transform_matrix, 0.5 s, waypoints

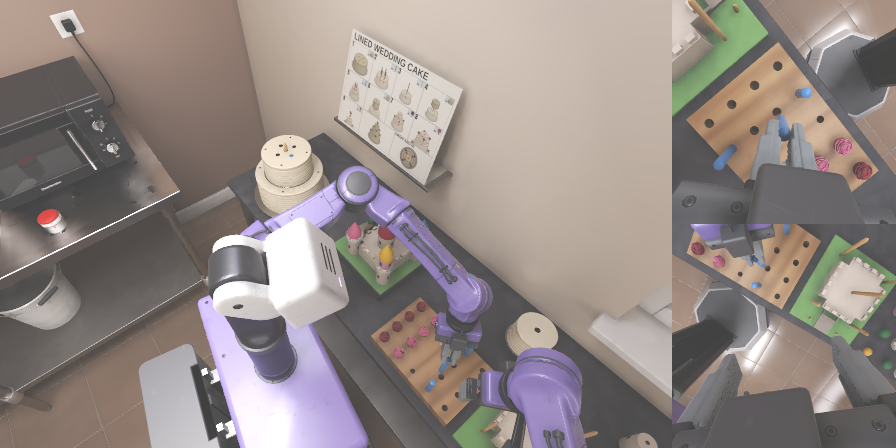R 373 -198 351, 8 11 -99, 78 -62 -1, 94. L 427 -70 152, -21 -27 -94, -78 63 -1, 12. Base. Camera 61 -216 1073, 26 55 -79, 89 -45 -2
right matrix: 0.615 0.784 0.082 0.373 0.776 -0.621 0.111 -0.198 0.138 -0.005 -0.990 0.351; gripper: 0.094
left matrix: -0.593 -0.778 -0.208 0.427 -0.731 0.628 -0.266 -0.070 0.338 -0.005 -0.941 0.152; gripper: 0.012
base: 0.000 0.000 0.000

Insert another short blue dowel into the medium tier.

right matrix: 0.615 0.784 0.082 0.373 0.776 -0.621 0.110 -0.198 0.137 -0.004 -0.991 0.351
left matrix: -0.251 -0.964 -0.089 0.400 -0.906 0.266 -0.331 0.078 0.342 -0.002 -0.940 0.230; gripper: 0.000
